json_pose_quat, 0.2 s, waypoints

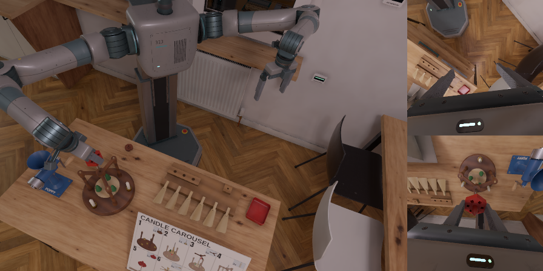R 479 -455 318, -18 25 -95, -80 -60 0, 59. L 500 317 405, 0 0 -100, 0 100 0, 128. Base. Camera 1081 -379 1185, -50 33 -80, 44 89 10
{"right": {"position": [0.479, -0.455, 0.318], "rotation": [0.071, -0.883, 0.443, 0.141], "gripper": 0.059}, "left": {"position": [0.500, 0.317, 0.405], "rotation": [0.002, 0.000, -1.000, 0.000], "gripper": 0.128}, "base": [0.000, 0.000, 0.000]}

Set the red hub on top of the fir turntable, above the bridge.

{"right": {"position": [0.480, -0.455, 0.294], "rotation": [0.073, -0.879, 0.450, 0.142], "gripper": 0.054}, "left": {"position": [0.499, 0.317, 0.406], "rotation": [0.001, 0.000, -1.000, 0.001]}}
